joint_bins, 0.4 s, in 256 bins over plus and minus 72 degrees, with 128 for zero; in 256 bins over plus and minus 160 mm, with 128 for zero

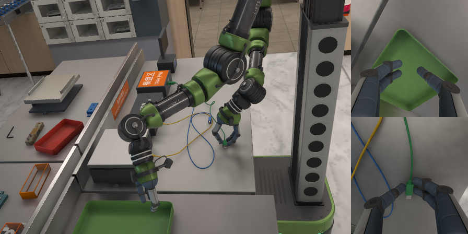R joints -82 15 56 -55 -62 -88, 255 247 18, 19 4 -98, -96 -22 -19, 13, tips 0 -16 145, 12 14 146, -12 14 146. L joints 41 26 60 -40 -78 -89, 462 646 114, 8 5 -100, -57 82 0, 29, tips 0 24 146, 12 -23 147, -12 -23 147. Torso joints 730. Base. Camera 186 1294 866, 19 -81 -56, -98 -14 -14

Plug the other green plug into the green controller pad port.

138 134 124 153 131 108 18 128 131 128 128 125 128 128 125 128 128 128 128 128 128 128 60 128 128 128 128 128 128 128 128 128 128 128 128 128
